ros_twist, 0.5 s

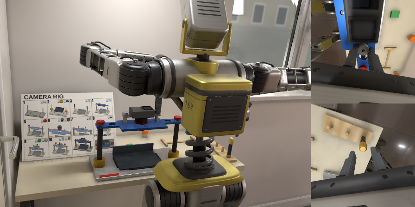R 282 -360 147, 0 0 -100, -87 -50 0, 36. L 336 17 260, 0 0 -100, 97 -22 0, 25. Base. Camera -772 477 668, 88 -36 -30, -35 -93 8

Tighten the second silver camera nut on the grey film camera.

right_twist: {linear: {x: 0.000, y: 0.000, z: 0.000}, angular: {x: 0.00, y: 0.00, z: 0.00}}
right_gripper: {position: 0.036}
left_twist: {linear: {x: 0.000, y: -0.001, z: 0.000}, angular: {x: -0.01, y: 0.00, z: -0.04}}
left_gripper: {position: 0.040}
cmd_vel: {linear: {x: 0.000, y: 0.000}, angular: {z: 0.000}}
